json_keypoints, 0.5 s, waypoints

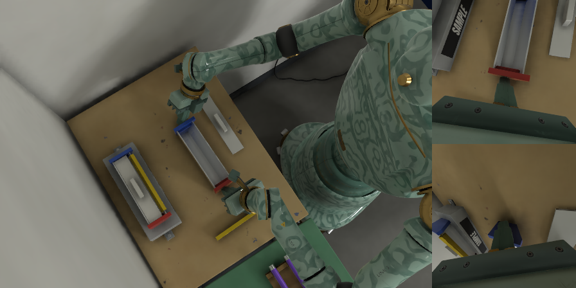R 575 -167 889, 37 40 -84, -79 -33 -51, 0. L 488 63 883, 41 -35 -84, -88 -37 -28, 0. Base. Camera 543 221 2206, -4 -22 -97, -98 21 -1
{"right": {"points": [530.3, -214.8, 989.4, 582.7, -163.6, 893.9, 566.8, -170.3, 883.7]}, "left": {"points": [438.6, 105.0, 984.2, 479.6, 59.6, 880.5, 497.2, 67.1, 886.1]}, "base": [0.0, 0.0, 0.000]}

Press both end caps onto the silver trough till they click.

{"right": {"points": [539.1, -230.0, 1009.6, 589.3, -173.7, 915.7, 573.1, -180.5, 905.2]}, "left": {"points": [428.4, 119.1, 1005.3, 469.8, 68.6, 904.1, 487.5, 76.0, 909.6]}, "base": [0.1, 0.0, 0.000]}
